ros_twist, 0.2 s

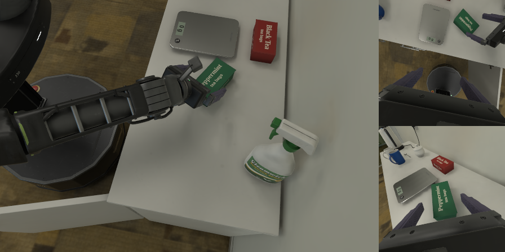R 680 11 817, 36 66 -66, 88 -48 0, 110. L 438 146 1033, 0 0 -100, 0 -100 0, 110. Camera 694 -406 1438, -4 40 -91, 98 18 3

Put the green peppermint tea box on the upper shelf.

right_twist: {linear: {x: 0.044, y: 0.081, z: -0.096}, angular: {x: -0.03, y: -0.01, z: 0.02}}
right_gripper: {position: 0.106}
left_twist: {linear: {x: 0.000, y: 0.000, z: 0.000}, angular: {x: 0.00, y: 0.00, z: 0.00}}
left_gripper: {position: 0.110}
